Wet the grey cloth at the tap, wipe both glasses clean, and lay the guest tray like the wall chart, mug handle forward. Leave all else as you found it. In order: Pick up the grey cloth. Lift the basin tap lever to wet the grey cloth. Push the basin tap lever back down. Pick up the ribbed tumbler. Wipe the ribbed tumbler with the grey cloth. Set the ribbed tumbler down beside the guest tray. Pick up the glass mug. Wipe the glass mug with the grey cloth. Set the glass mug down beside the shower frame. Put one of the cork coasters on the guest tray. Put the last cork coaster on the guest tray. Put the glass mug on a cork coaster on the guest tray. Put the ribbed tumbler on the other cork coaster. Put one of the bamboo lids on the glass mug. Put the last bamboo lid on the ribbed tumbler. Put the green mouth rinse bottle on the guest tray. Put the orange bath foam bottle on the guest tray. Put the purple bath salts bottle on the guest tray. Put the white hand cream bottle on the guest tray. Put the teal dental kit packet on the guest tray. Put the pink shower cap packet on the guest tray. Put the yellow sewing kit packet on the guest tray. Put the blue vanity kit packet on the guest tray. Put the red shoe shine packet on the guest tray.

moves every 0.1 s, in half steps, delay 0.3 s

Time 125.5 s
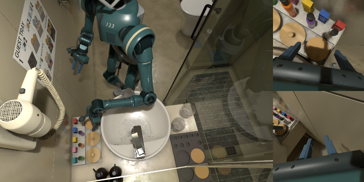C565 R407736392458574448422500562035e415742477 L434765314464591482457501590102e525727343

hold
hold
hold
L498500499
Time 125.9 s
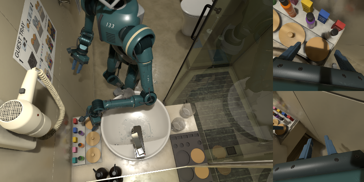C565 R407736392458574448422500562035e415742477 L434765314463591482457500590102e525728343

hold
hold
hold
L500516500
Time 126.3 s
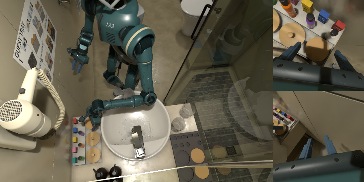C565 R407736392458574448422500562035e415742477 L434765313463591482457500590102e525728343

L497532500
L497542500
L499538502
L500524500
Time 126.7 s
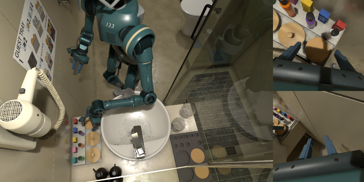C565 R407736392458574448422500562035e415742477 L434767313463591482457500590102e525728343

L500508500
hold
L500500500500500500496
hold
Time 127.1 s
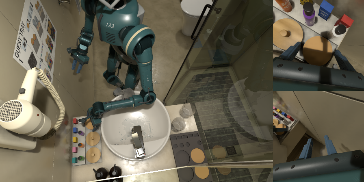C565 R407736392458574448422500562035e415742477 L433773313463591482457500590102e525729345

L500500500500500500496
hold
L500500500500500500496
hold
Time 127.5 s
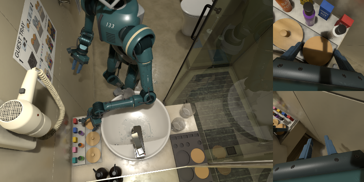C565 R407736392458574448422500562035e415742477 L433774313463591482457500590094e525729345

L500500500500500500496
hold
L500498500500500500496
hold
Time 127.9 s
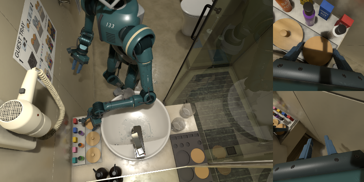C565 R407736392458574448422500562035e415742477 L433774313463591482457500590088e525729345

L500496500500500500496
L500484500
L500468500
L500460500
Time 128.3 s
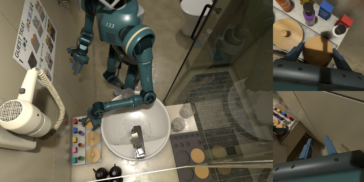C565 R407736392458574448422500562035e415742477 L433773314463591482457500590087e525729345

L500462500
L500476500
hold
hold
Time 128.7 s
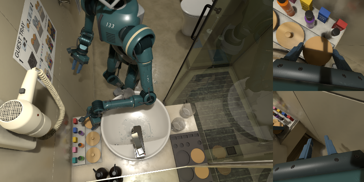C565 R407736392458574448422500562035e415742477 L433767314463591482457500590087e524728344

hold
L506462505501498498500
L518424510500494497500
L552414513500486497500
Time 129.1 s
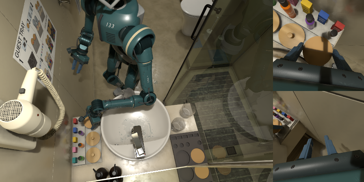C565 R407736392458574448422500562035e415742477 L433765314463591482457500590087e524728343

L589430514503478497500
L620458512503474497500
L635482509504472495500e616470532
L641496509504472495500e621468550
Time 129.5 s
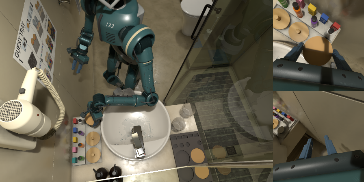C565 R407736392458575448422500562035e415742477 L441750316466592480450500587087e527725341

L639500507504472495500e615470569
L640500500504470495500e600480587
L641500490504468495500
L640500479501464496500
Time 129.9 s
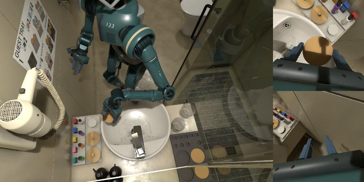C565 R407736392458575448422500562035e415742478 L469746318472593476434500575087e551719347

L640500468500462497500
L636500457500462497500
L633500448500460497500
L630500439498458499500
